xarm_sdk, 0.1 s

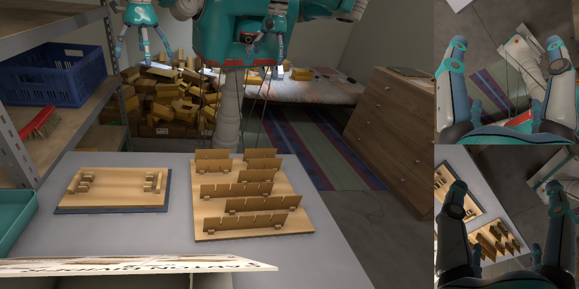R 326 -475 303, 0 0 -100, 1 100 0, 126, tips 0 -73 123, 72 0 123, 0 72 123, -72 0 123. L 349 -68 299, 0 0 -100, 0 -100 0, 126, tips 0 73 123, 73 0 123, 0 -73 123, -73 0 123. Base. Camera 1025 -550 486, -73 35 -58, 37 92 9
right.set_servo_cartesian([325.9, -475.0, 303.3, 179.8, 0.1, 179.2])
right.set_gripper_position(850)
right.move_thumb(0.0, -72.5, 123.2)
right.move_index(72.3, 0.0, 123.3)
right.move_middle(0.0, 72.3, 123.3)
right.move_ring(-72.3, 0.0, 123.3)
left.set_servo_cartesian([349.1, -68.0, 299.3, -180.0, 0.1, 0.0])
left.set_gripper_position(850)
left.move_thumb(0.0, 72.7, 123.1)
left.move_index(72.8, 0.0, 123.1)
left.move_middle(0.0, -72.8, 123.1)
left.move_ring(-72.8, 0.0, 123.1)
base.move(0.0, 0.0, 0.0)

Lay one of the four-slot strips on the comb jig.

right.set_servo_cartesian([327.2, -475.4, 303.0, 179.7, 0.0, 178.9])
left.set_servo_cartesian([349.2, -67.4, 299.1, -180.0, 0.1, 0.0])
